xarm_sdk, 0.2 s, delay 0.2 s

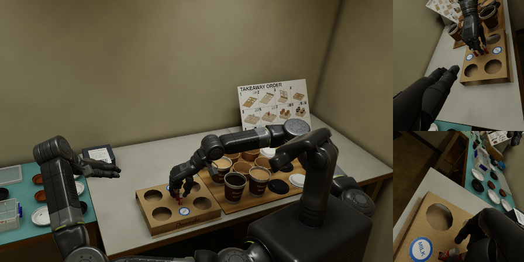R 494 98 87, 3 1 -100, 36 93 2, 12, tips 15 28 124, 15 66 125, 7 43 71, -10 41 63, -22 40 56. L 501 399 220, 0 0 -100, -43 90 0, 30, tips 56 -104 75, 26 -143 96, 4 -153 102, -18 -145 97, -40 -123 85. Base. Camera -311 611 933, 70 -49 -51, -54 -84 7
right.set_servo_cartesian([493.6, 97.7, 86.8, 178.7, 1.1, 158.7])
right.set_gripper_position(104)
right.move_thumb(14.9, 27.8, 124.2)
right.move_index(15.2, 66.0, 125.2)
right.move_middle(6.7, 43.1, 71.1)
right.move_ring(-10.2, 40.7, 63.2)
right.move_little(-21.9, 39.8, 55.8)
left.set_servo_cartesian([501.4, 398.8, 219.7, -179.9, -0.1, -154.5])
left.set_gripper_position(262)
left.move_thumb(55.7, -103.7, 74.9)
left.move_index(26.2, -143.2, 96.4)
left.move_middle(4.2, -153.5, 102.2)
left.move_ring(-17.7, -144.6, 97.5)
left.move_little(-40.4, -122.6, 84.9)
base.move(0.0, 0.0, 0.0)

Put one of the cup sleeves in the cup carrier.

right.set_servo_cartesian([492.8, 97.7, 124.6, 178.7, 1.1, 158.7])
right.set_gripper_position(101)
right.move_thumb(14.7, 28.1, 124.2)
right.move_index(15.1, 65.8, 125.1)
right.move_middle(6.7, 43.1, 73.1)
right.move_ring(-10.1, 40.7, 66.4)
right.move_little(-21.4, 39.3, 59.3)
left.set_servo_cartesian([501.2, 398.6, 219.9, -179.9, -0.1, -154.4])
left.set_gripper_position(259)
left.move_thumb(55.3, -104.0, 74.6)
left.move_index(26.0, -143.4, 96.2)
left.move_middle(4.0, -153.1, 102.4)
left.move_little(-40.5, -122.6, 84.8)
base.move(0.0, 0.1, 0.0)
